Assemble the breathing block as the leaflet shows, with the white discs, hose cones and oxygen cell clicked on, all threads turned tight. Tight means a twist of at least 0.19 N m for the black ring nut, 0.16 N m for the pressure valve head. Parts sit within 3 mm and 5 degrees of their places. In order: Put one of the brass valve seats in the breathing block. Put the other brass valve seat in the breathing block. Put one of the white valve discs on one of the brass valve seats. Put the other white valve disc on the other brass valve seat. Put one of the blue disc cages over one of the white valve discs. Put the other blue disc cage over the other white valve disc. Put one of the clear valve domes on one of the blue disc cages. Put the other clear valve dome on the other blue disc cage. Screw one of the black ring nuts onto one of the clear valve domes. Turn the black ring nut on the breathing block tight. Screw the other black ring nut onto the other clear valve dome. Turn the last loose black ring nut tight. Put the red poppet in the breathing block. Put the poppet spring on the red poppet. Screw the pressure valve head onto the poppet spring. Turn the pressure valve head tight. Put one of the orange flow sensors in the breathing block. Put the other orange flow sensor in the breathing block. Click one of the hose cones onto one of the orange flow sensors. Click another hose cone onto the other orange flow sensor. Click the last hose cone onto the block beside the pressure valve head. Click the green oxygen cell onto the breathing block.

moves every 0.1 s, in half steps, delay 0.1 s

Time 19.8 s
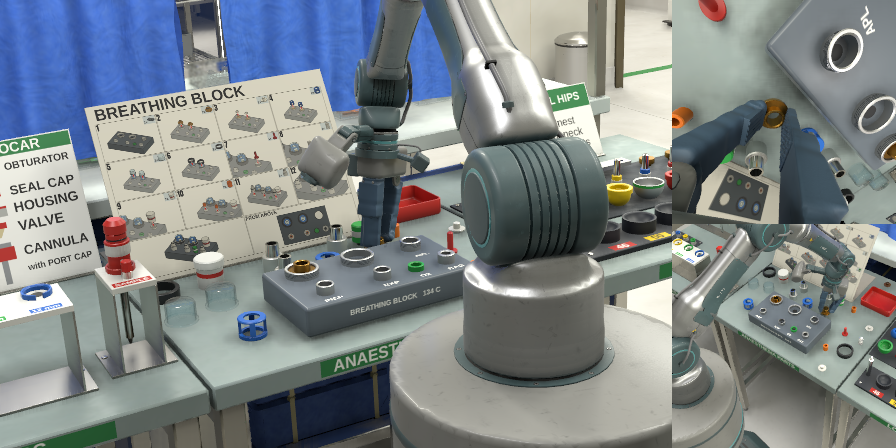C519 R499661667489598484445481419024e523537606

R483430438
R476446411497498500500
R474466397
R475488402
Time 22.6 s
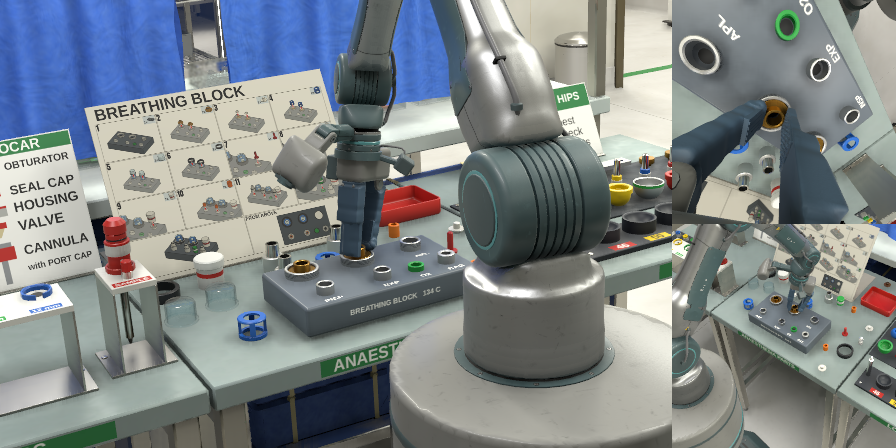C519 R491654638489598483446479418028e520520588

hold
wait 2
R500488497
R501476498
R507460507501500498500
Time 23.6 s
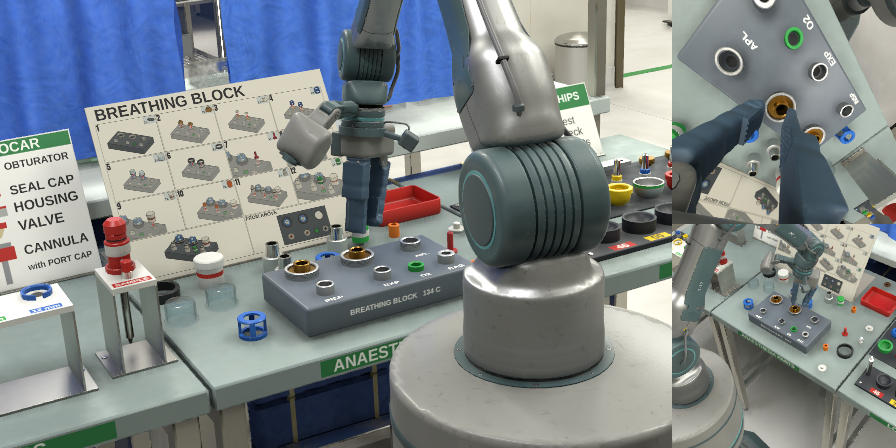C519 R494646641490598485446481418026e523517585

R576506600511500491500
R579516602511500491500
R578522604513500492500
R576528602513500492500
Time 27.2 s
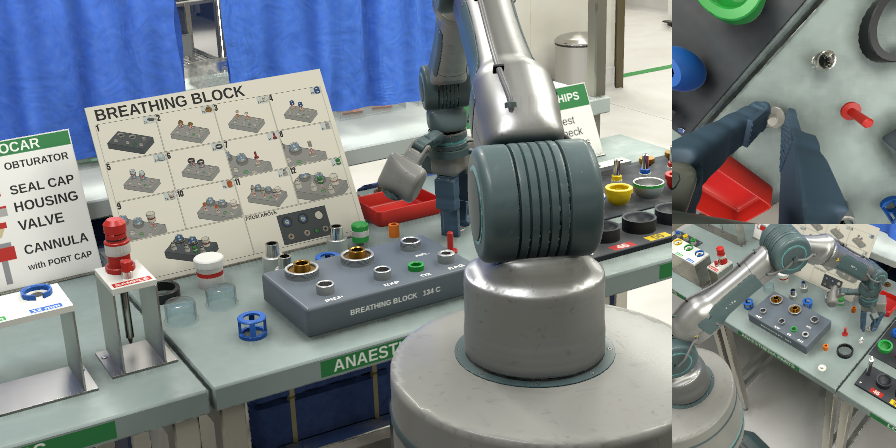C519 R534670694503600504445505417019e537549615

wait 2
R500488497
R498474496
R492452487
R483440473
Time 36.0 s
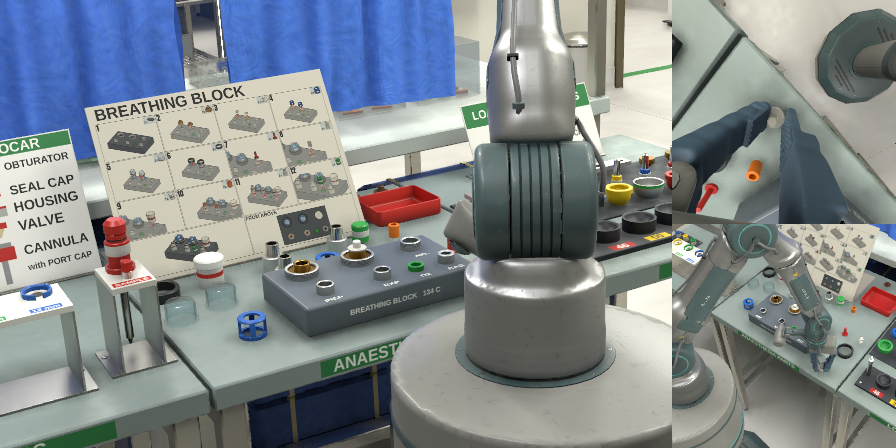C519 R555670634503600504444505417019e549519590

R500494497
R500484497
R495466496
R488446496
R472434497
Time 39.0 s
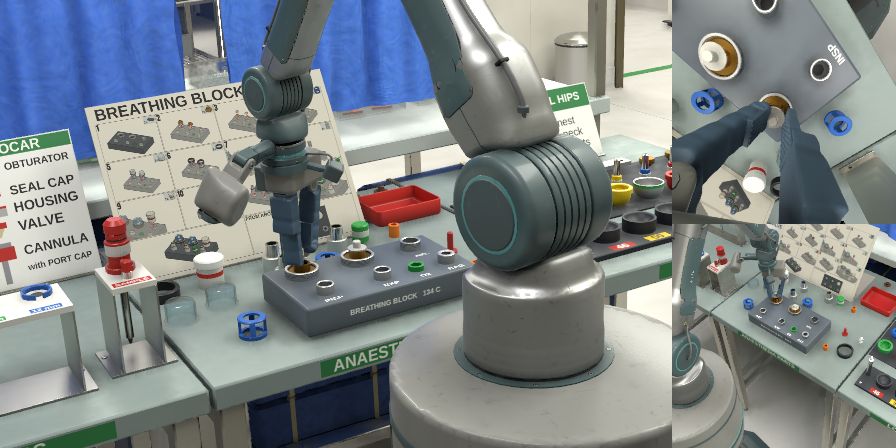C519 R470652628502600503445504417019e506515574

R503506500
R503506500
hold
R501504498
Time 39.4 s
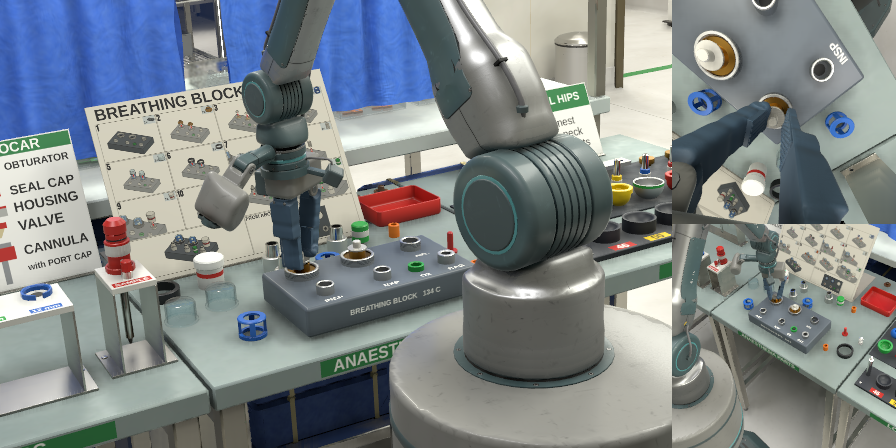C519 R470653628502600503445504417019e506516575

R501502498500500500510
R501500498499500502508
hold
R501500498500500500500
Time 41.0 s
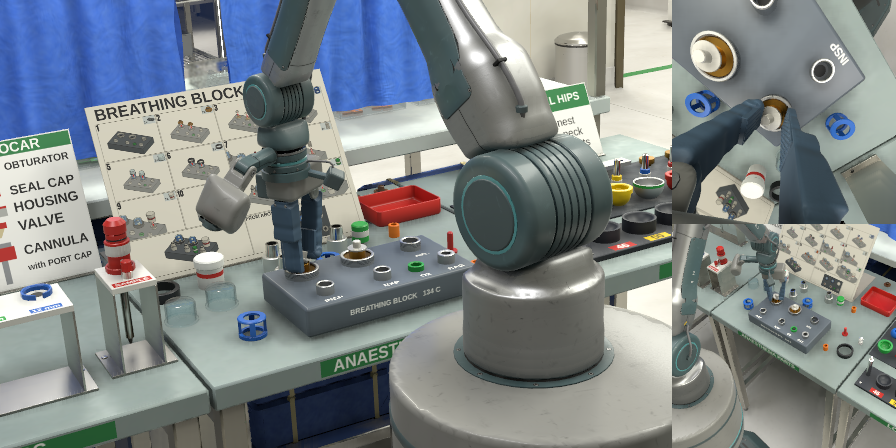C519 R471654627502600503445503417027e505516575

R501468498
R502446501
R505430511500500500521
R513432534499500502500
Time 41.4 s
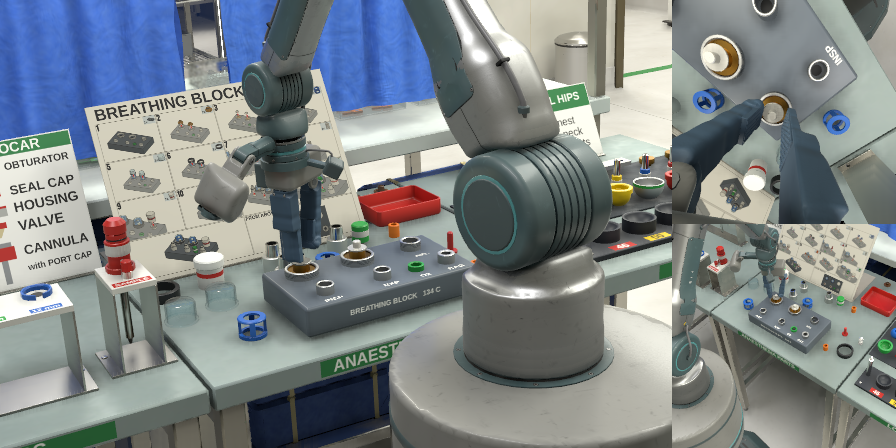C519 R471650627502600503445503417027e507513572

R518448560
R525486588497500500500
R529524600497500500500
R527560592
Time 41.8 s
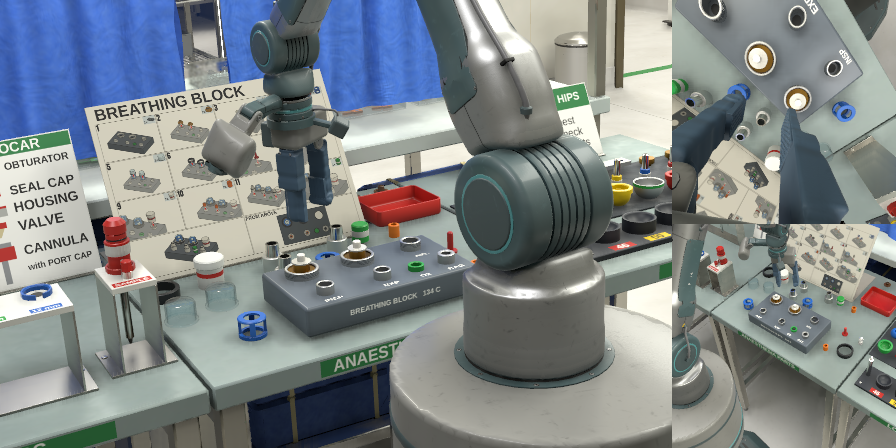C519 R474639639501600502445502417048e511513575

R523574571
R514578542502500501500
R508570520
R501550506
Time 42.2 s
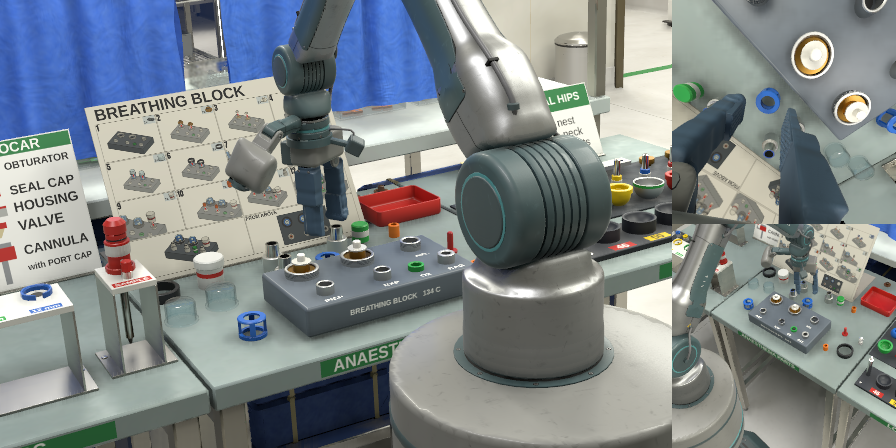C519 R478653655501600500445501417048e510525590

R500530500
R500512497
hold
hold
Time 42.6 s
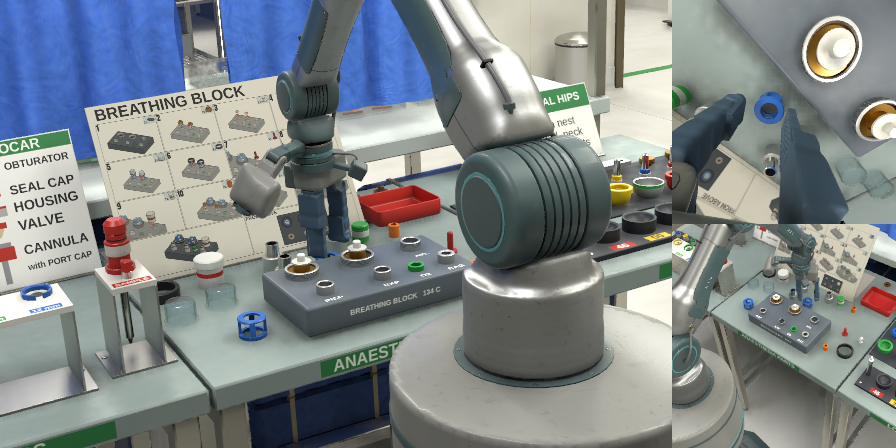C519 R478661656500600501445501417048e508529593

hold
R502502497
R502506497
R501516498
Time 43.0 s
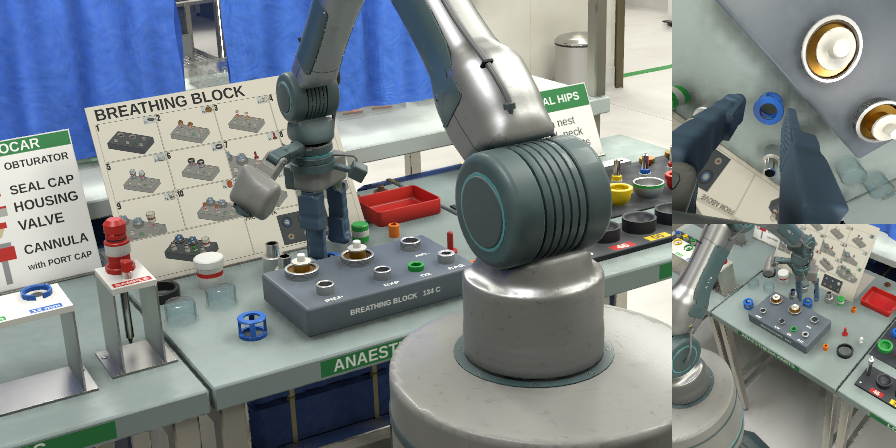C519 R479662656500600501445501417048e508529593

R501522498
R501526498
R501524498
R503518500
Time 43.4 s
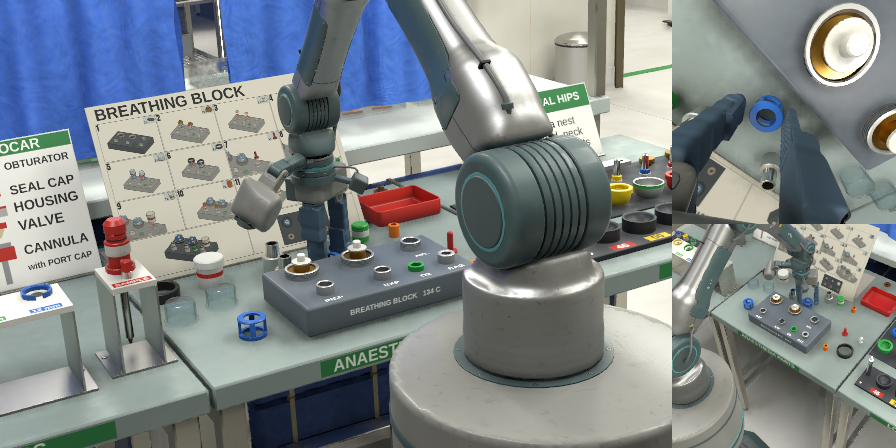C519 R479667655500600501445501417048e507531595

R502510501
hold
hold
R501496498500500500487
hold
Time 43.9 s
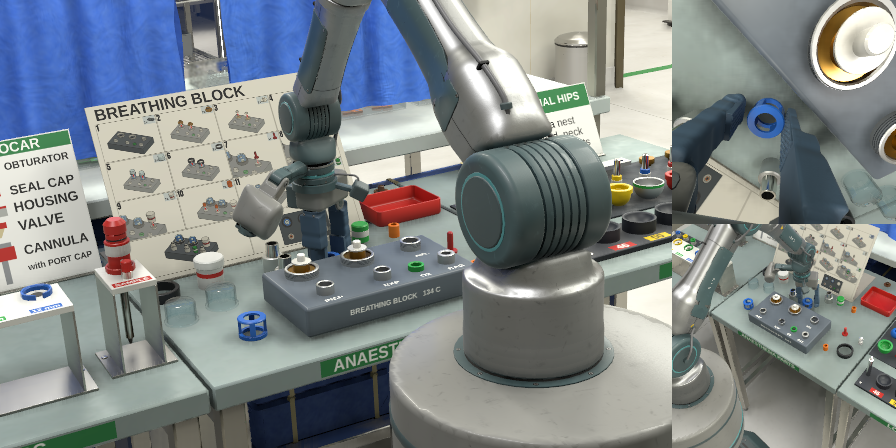C519 R479669656500600501445501417048e507533597

hold
hold
R501498498
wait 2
R501492498
R501482498
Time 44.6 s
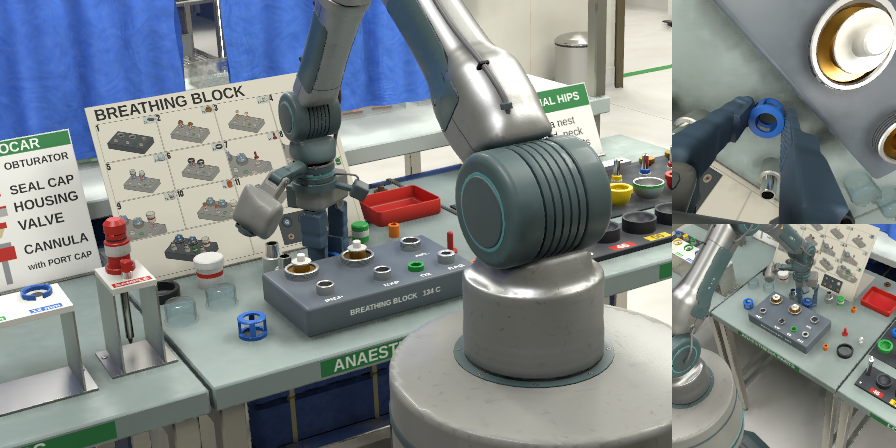C519 R479669656500600501445501417038e507533597

R502460497
R505438494500498500500
R511420485500494500500
R518410476500488500500
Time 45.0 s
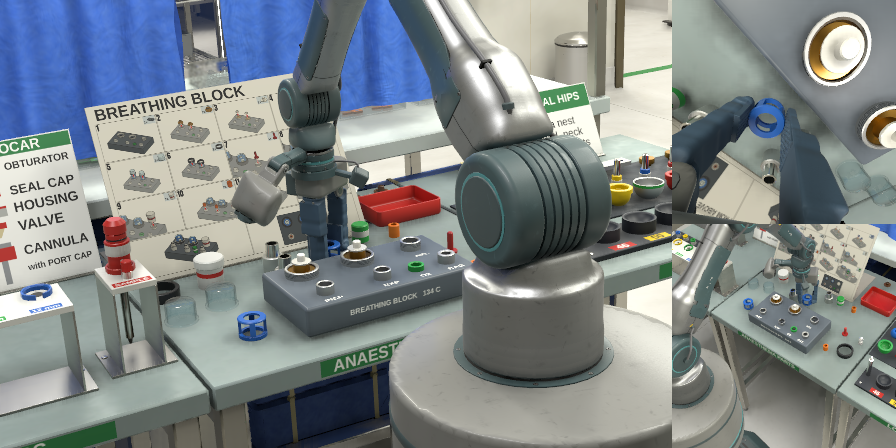C519 R479662655500600501445501416038e509529593

R525414462498482499500
R535426449498476499500
R541452441498470499500
R543480437499468502500
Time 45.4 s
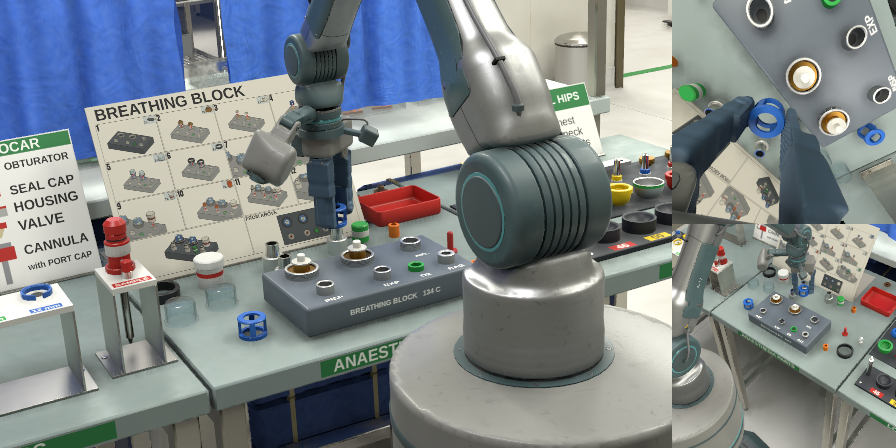C519 R484645648500600501456501410038e515517582

R538510444498474499500
R529528460498480499500
R518534476498488499500
R508528489
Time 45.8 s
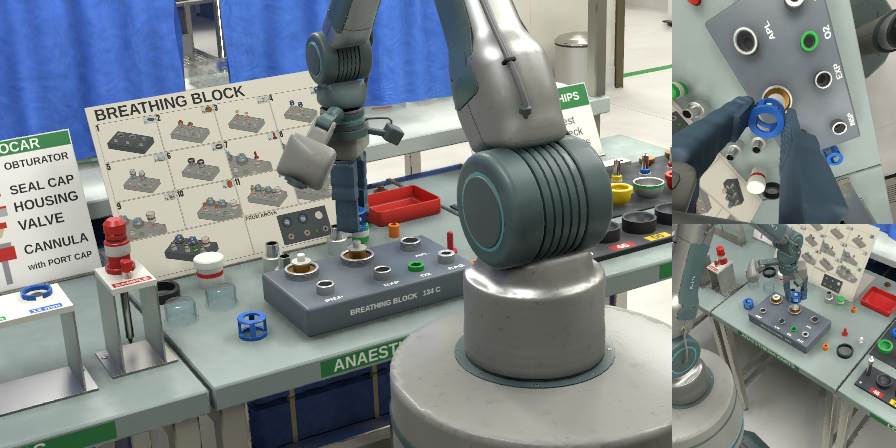C519 R491645637500600501475501403038e519512576

R502518494
hold
hold
hold
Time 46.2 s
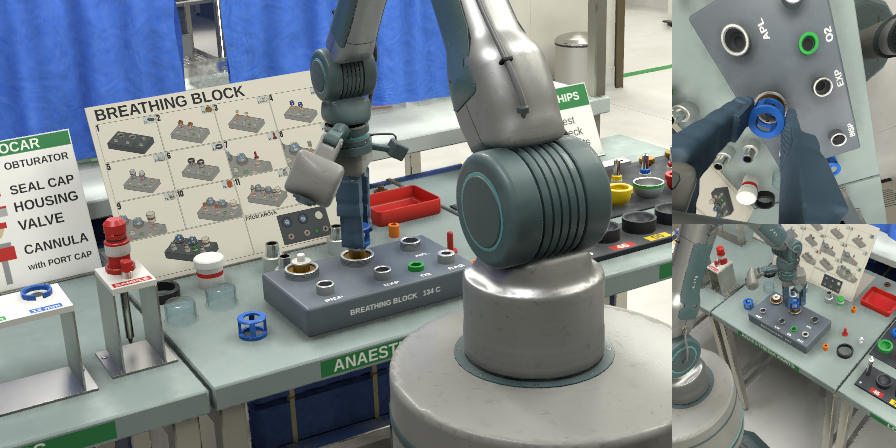C519 R492650636500600500476500403038e518513578

R500498500
R500502500
R501506498
R501508498
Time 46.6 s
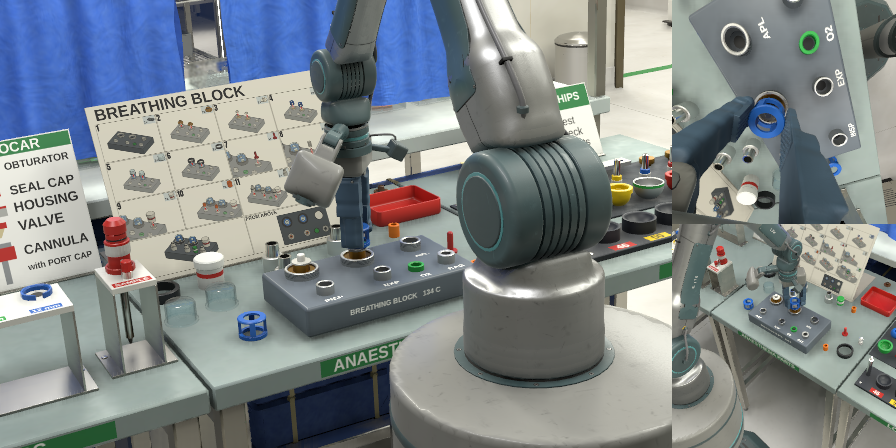C519 R492650636500600500476500403038e518513578

R501508498
R500508497
R500508497
R501508498
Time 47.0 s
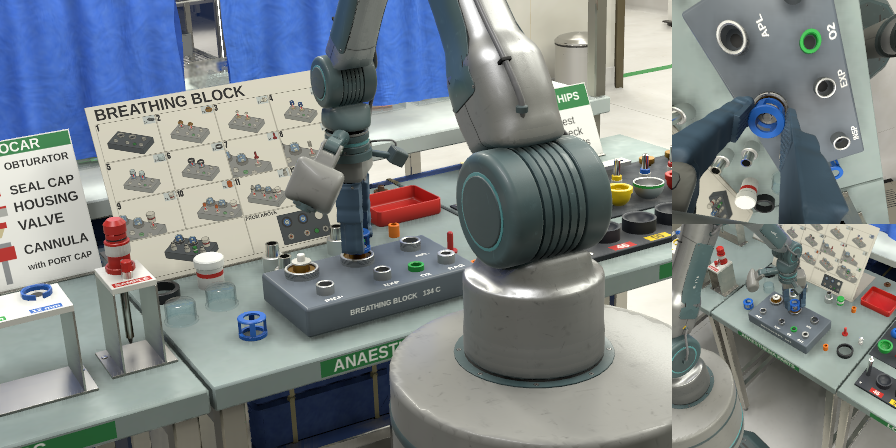C519 R492652636500600500476500403038e517514579

R501508498
R501508498
R501506498
hold
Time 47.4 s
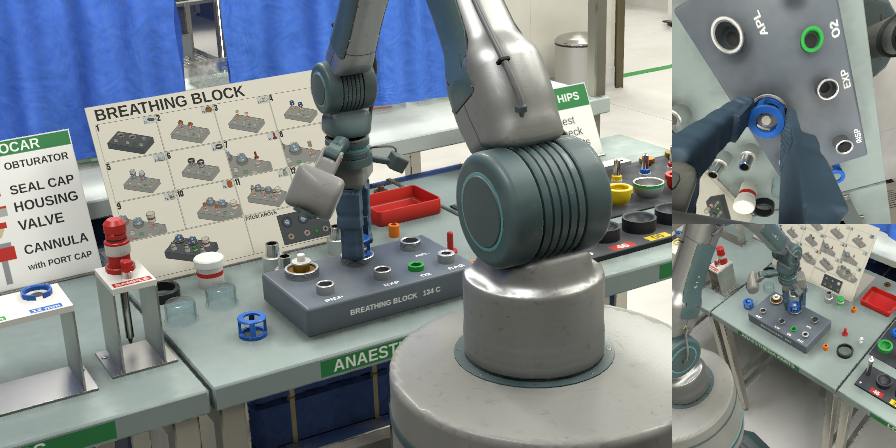C519 R492654636500600500476500403038e517515580

R501500498502500501510
R501500498500500500509
hold
hold
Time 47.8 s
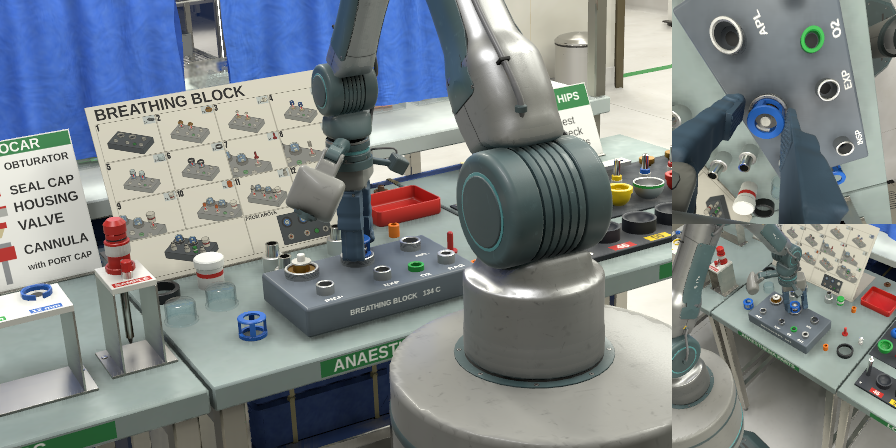C519 R492655636500600501476501403048e517515581

hold
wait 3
R500492497
R500480497
R500460497
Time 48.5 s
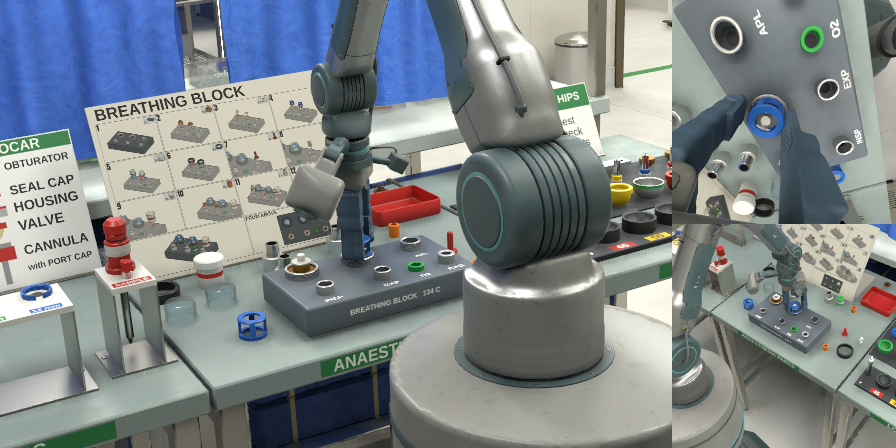C519 R492654636500600500476501403047e517515580

R500438497
R491428489
R479432478
R461450462
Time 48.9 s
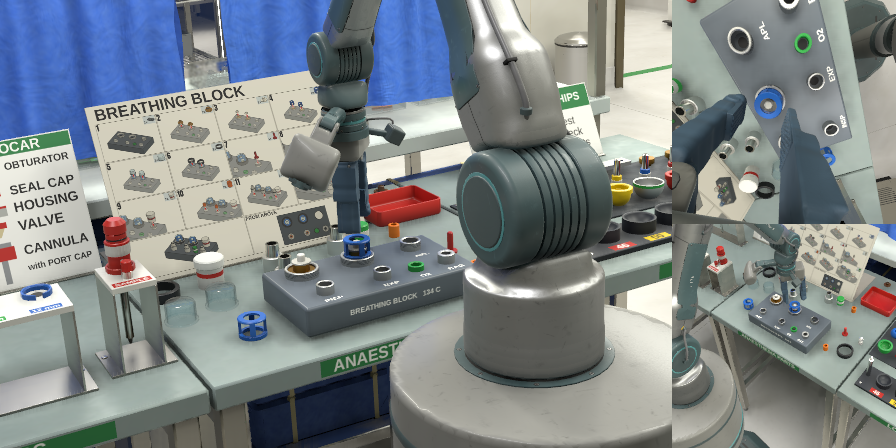C519 R491642635500600501476501403047e519510574

R443470446
R429486434
R426496429
R426504429
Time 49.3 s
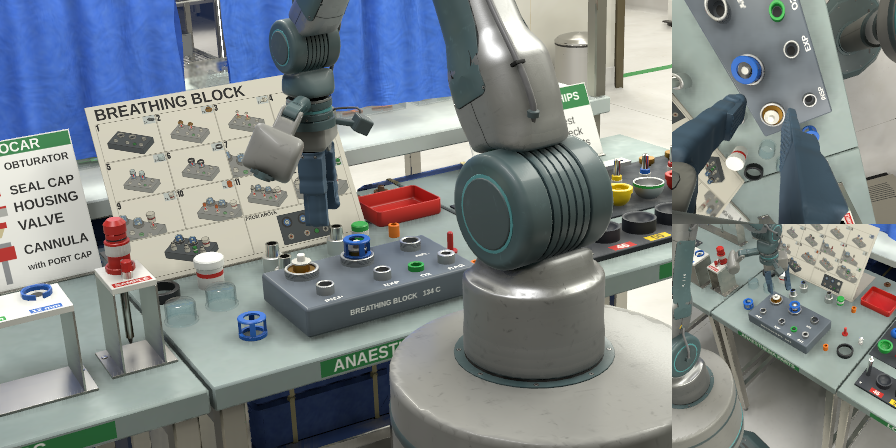C519 R478636623500600501476501403047e517507565

R426512429
R429524434
R434540437
R444554447
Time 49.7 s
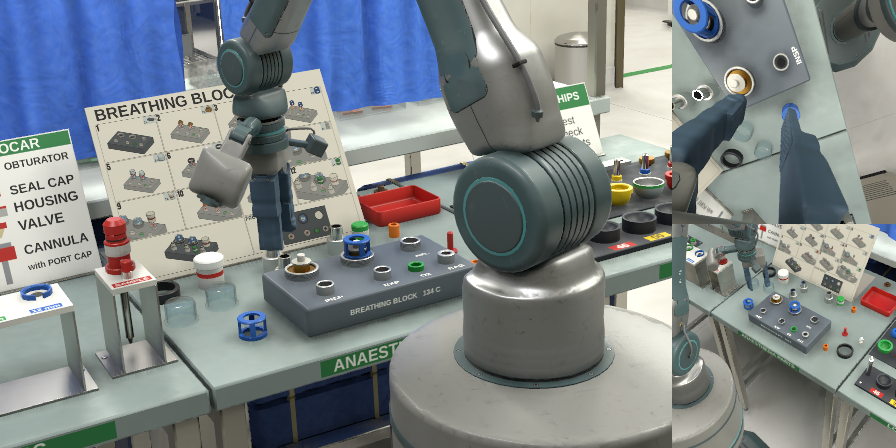C519 R463640609501600501476501403047e510507560

R456566458
R473568473
R486564485
R496550492
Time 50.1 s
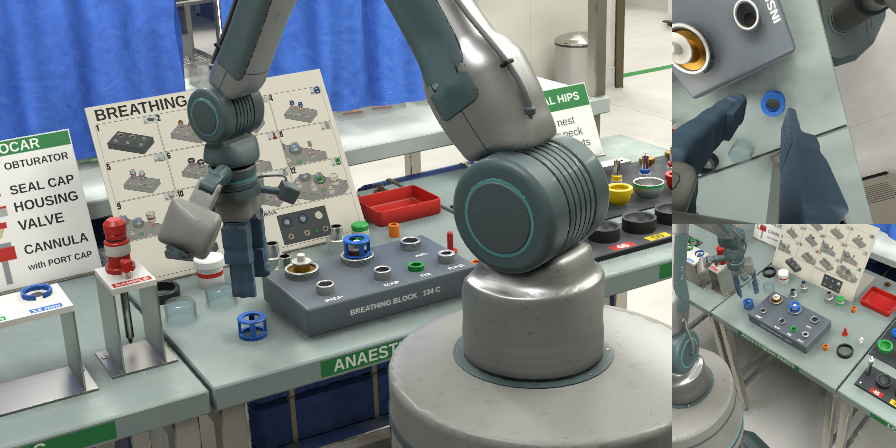C519 R454654602501600501476501403047e499512562

R500534497
R501518498
hold
hold
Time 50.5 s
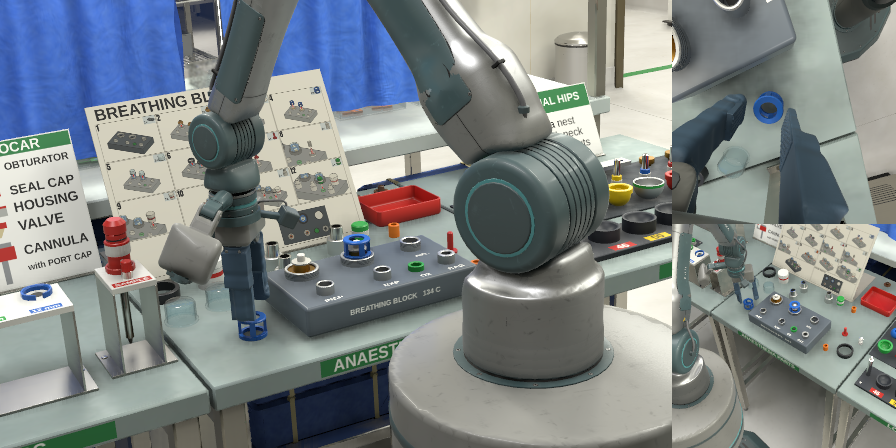C519 R453661601500600501476501403047e494516566

hold
R503502500
R503506500
R501516498
R501522498
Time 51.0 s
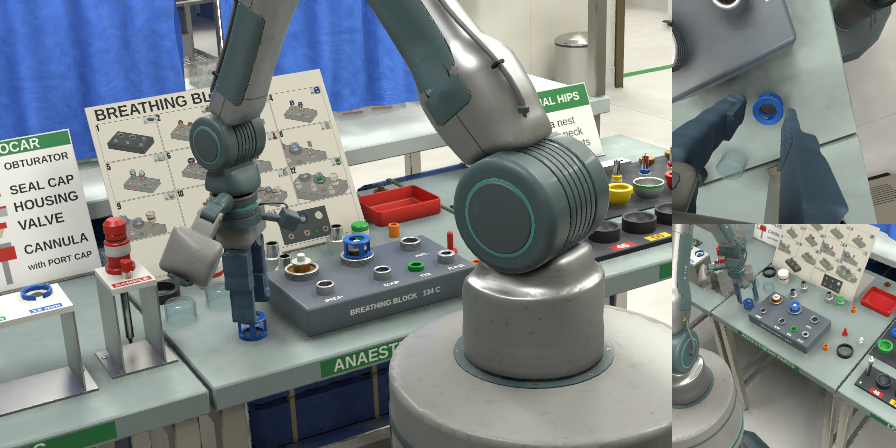C519 R454662601500600501476500403047e494517566

R503526500
R503524500
R503516500
R503510500
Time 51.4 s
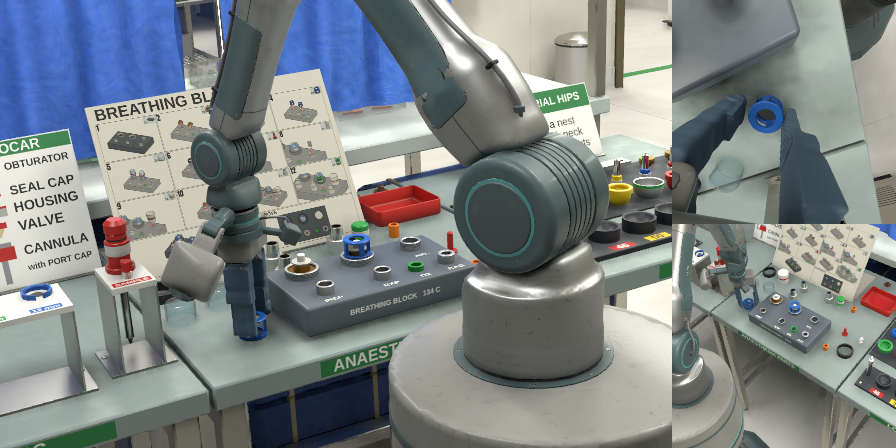C519 R453667601500600500476500403047e491520569

hold
hold
hold
R503496500502500501488
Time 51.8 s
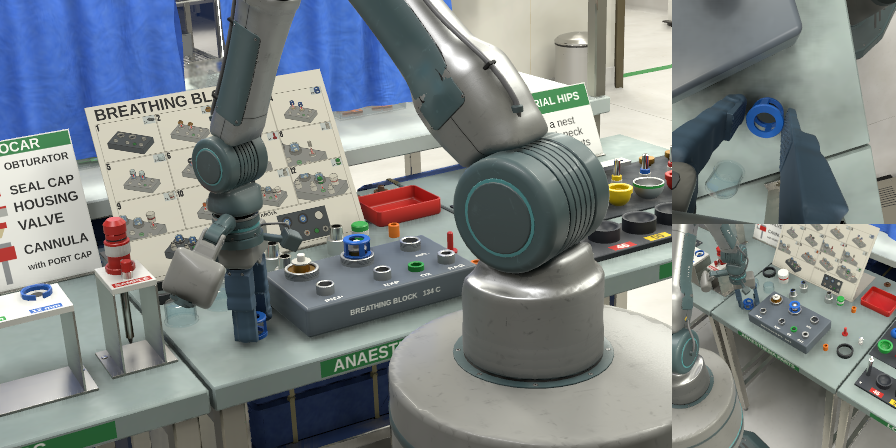C519 R454669601500600500476500403047e490521570

hold
R503498500500500500500
hold
hold
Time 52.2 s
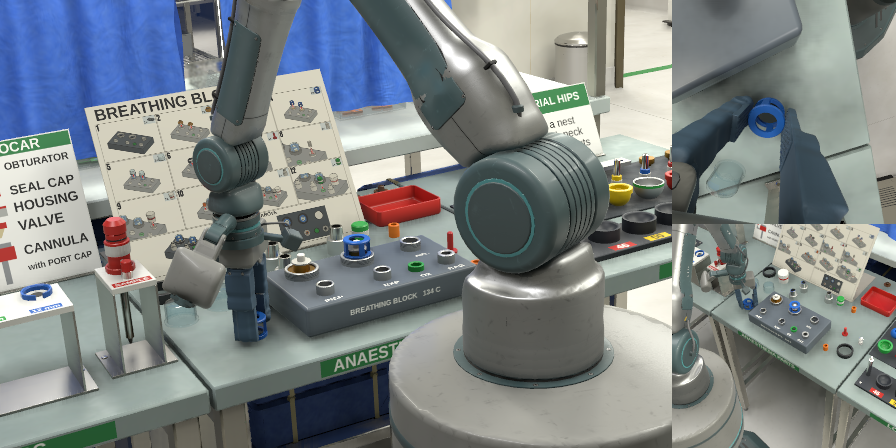C519 R454669601500600501476501403039e490521570

hold
R501498498500500500495
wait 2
R503494500
R503484500
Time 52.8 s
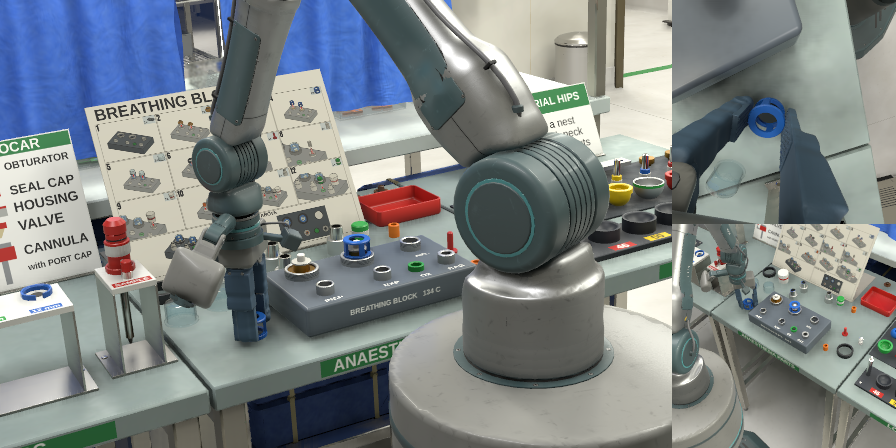C519 R454669601500600501476501403039e490521570

R504464501
R505444504
R512428514
R523418529
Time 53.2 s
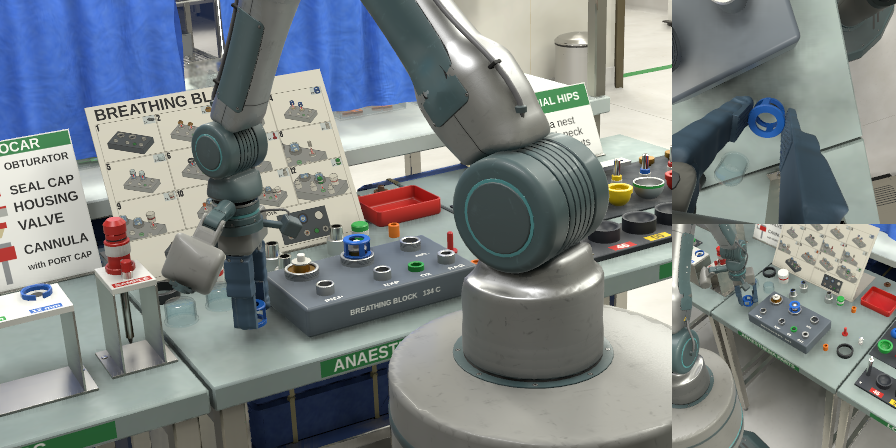C519 R454664602500600501477501403039e494517567

R536418546
R547424561
R553446570
R555474574
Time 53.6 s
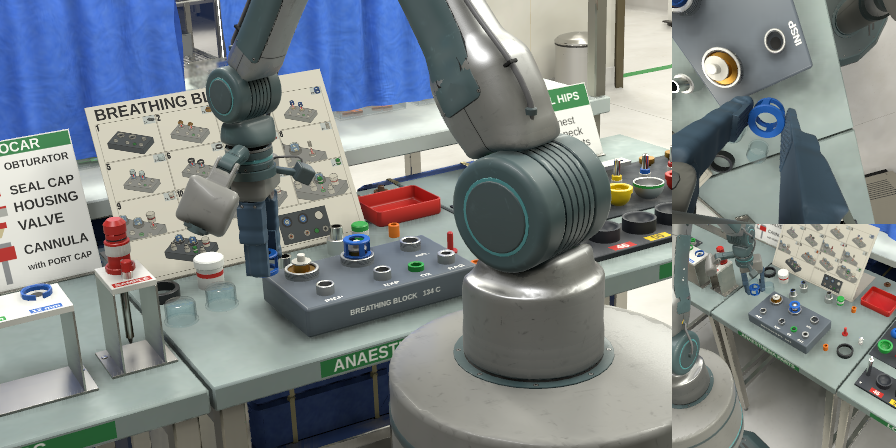C519 R460646611499600501476500403039e505510564

R546502563
R531524545
R518532523
R509528509
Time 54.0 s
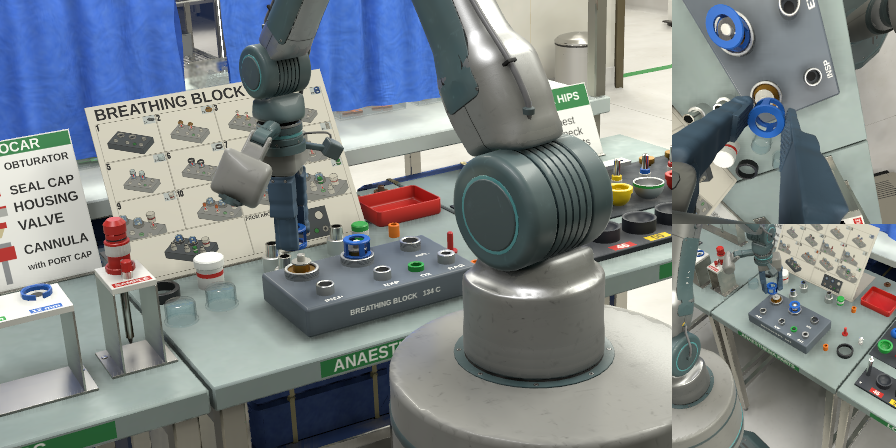C519 R470645624500600500476500403039e509512570

R503516500
hold
hold
hold
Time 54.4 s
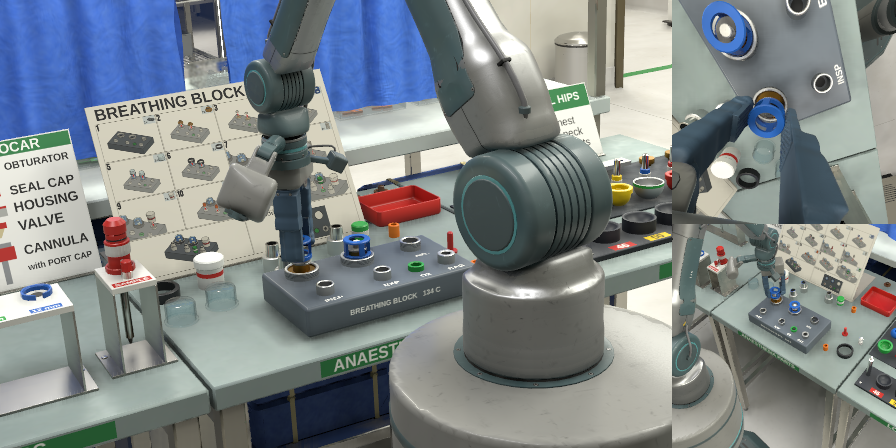C519 R470650625500600501476501403039e508513572

hold
R506498499
R507500500
R507500500
R504500501
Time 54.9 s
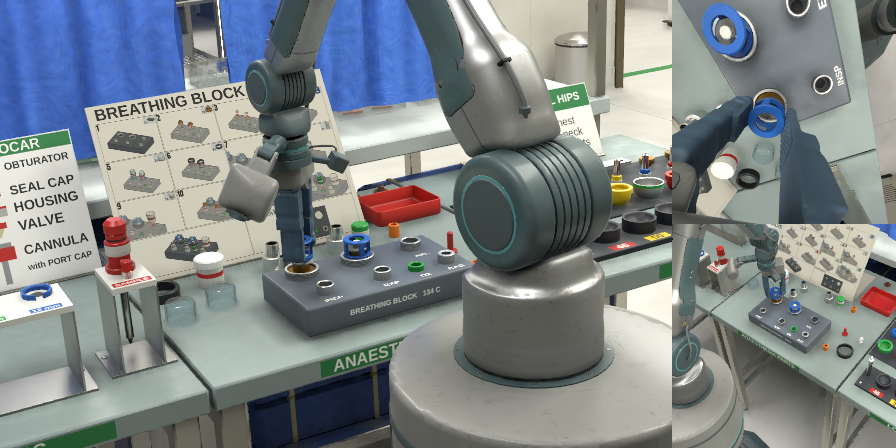C519 R471650625500600501476501403039e508513573

R503502500
R501506498
R501508498
R501508498
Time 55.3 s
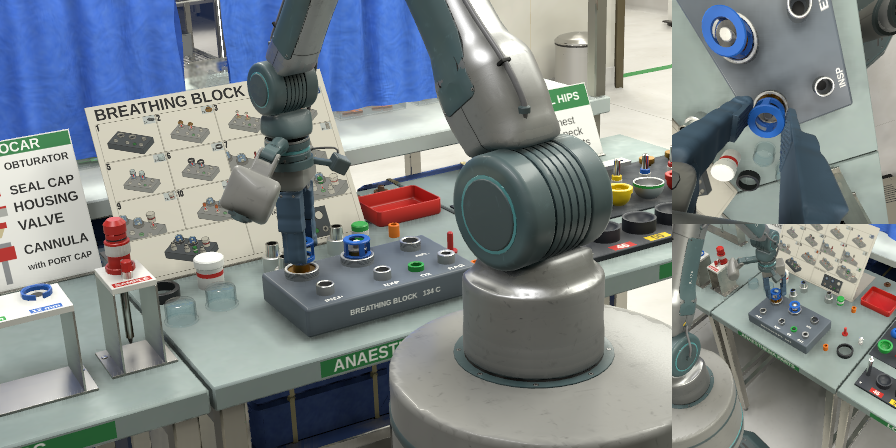C519 R471651626500600501476501403039e508514573

R501508498
R501510498
R501508498
R501508498
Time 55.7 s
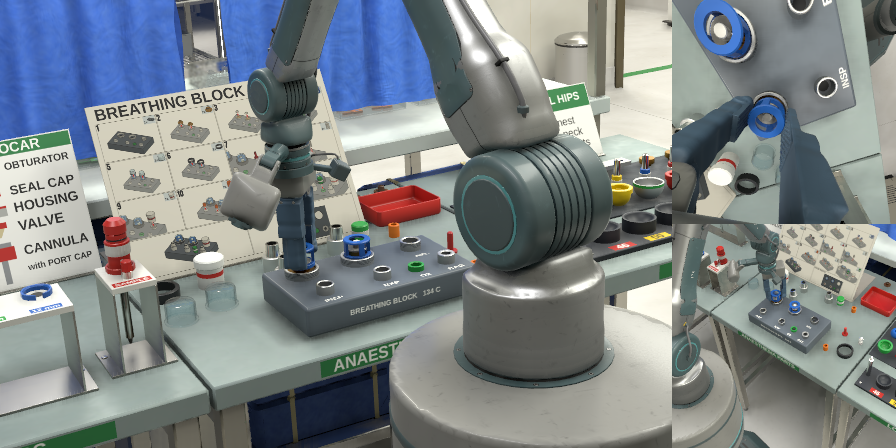C519 R471653626500600501476501403039e507515575

hold
R501502498500500500510
R503498500500500500508
hold
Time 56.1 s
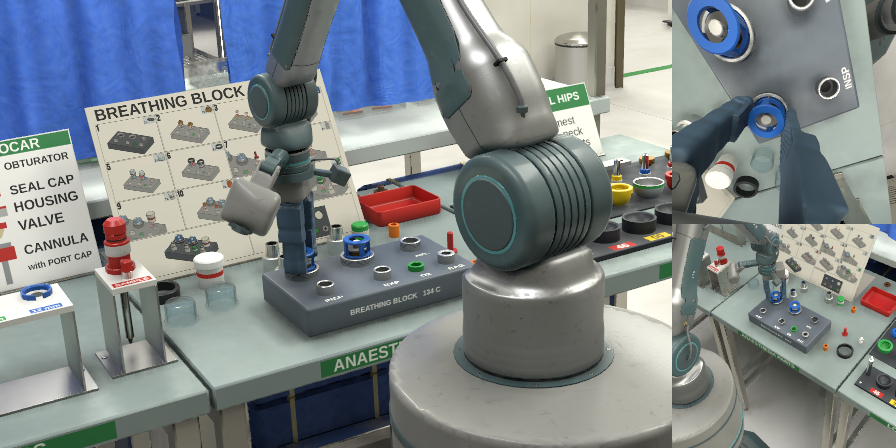C519 R471655626500600501476501403039e506516575

hold
R501498498
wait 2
R502484497
R501468496
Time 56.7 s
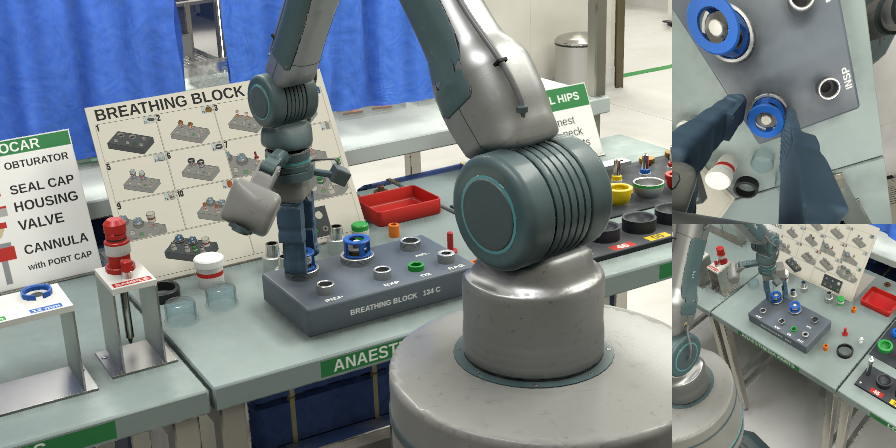C519 R471655626500600501476501403047e506516575

R498444496502498501500
R494428498500494500500
R472428502500484500500
R446446506500472500506
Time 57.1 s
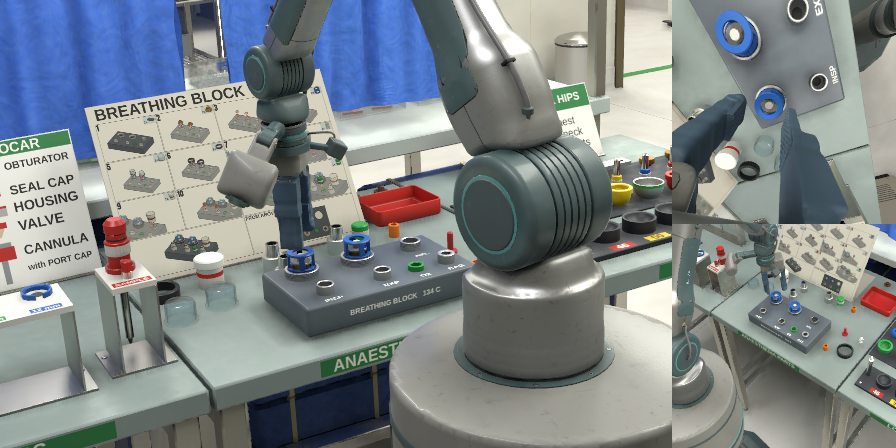C519 R470643625500600501479501402047e509511570

R419486510500456500500
R403526511500448500500
R406558511499450502500
R423572508499458502500
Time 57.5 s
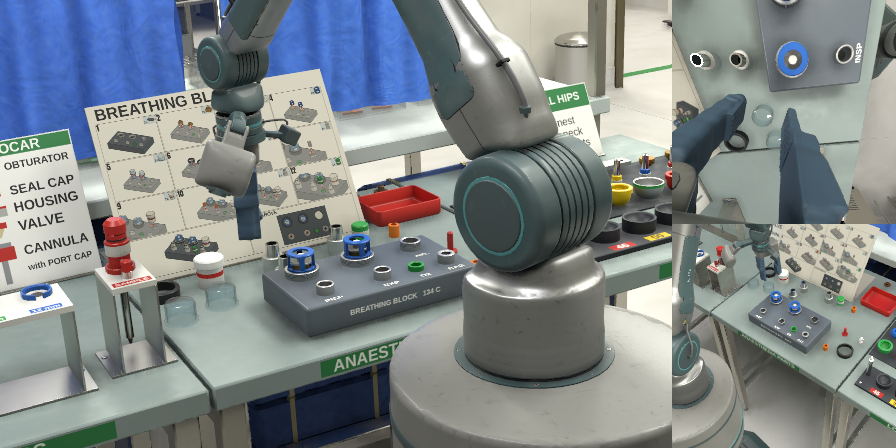C519 R452643628500600501511501401047e503515571

R452572505500472503500
R474564501502486501500
R493546500
R501530498
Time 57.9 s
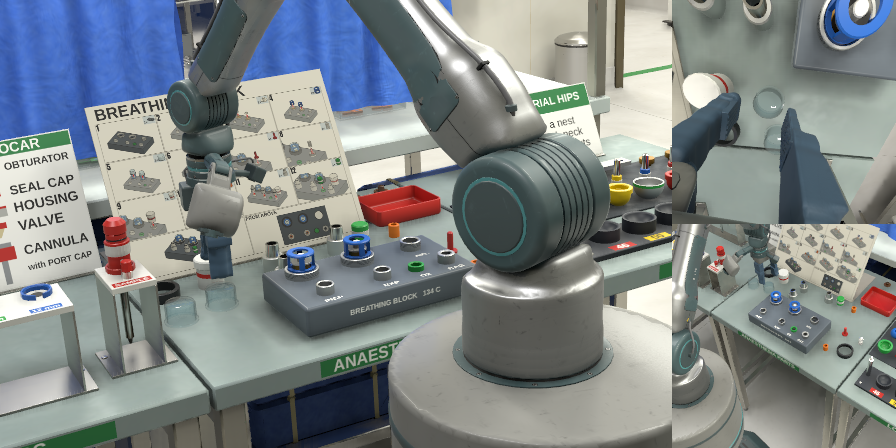C519 R443657629500600500528500404053e492525578

R504512498
hold
hold
R502502501
R503508502
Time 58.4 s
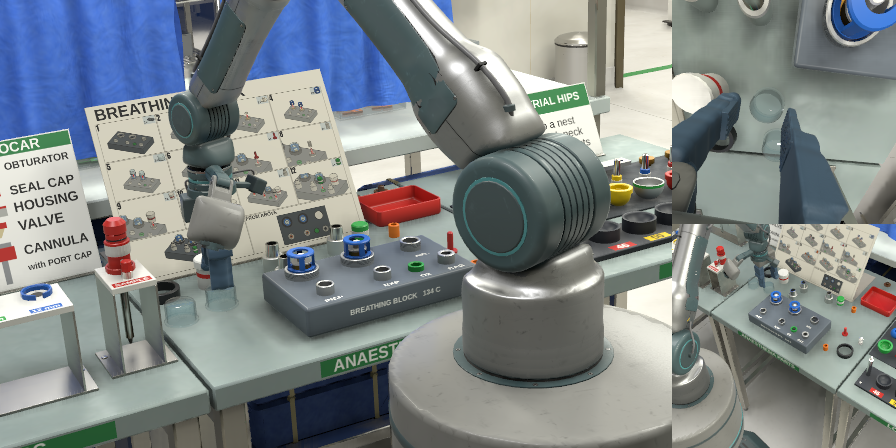C519 R443660628500600501528501404053e490527579

R503518500
R503522500
R501526498
R503526500
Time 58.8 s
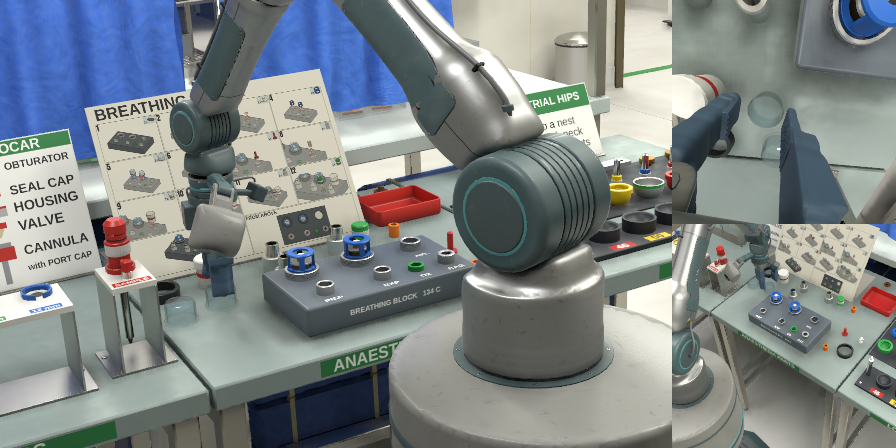C519 R443664629500600501528501404053e489529580

R503518500
R502510501
hold
hold
